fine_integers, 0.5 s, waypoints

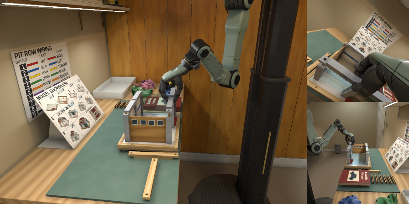R 421 235 217, 2 -1 -100, 99 -10 3, 18, tips 19 36 148, 30 73 150, 8 73 150, -14 51 68. Base. Camera 431 1238 581, 7 -93 -36, -100 -6 -3
42116,23464,21719,23147,20845,128,1795,1929,3583,14834,3036,7258,15024,821,7319,14974,-1352,5130,6777,0,0,0

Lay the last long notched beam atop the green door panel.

42082,23443,21417,23022,20916,211,298,2325,6390,13928,2872,5706,14423,730,5983,14390,-1347,5047,6823,3,0,0
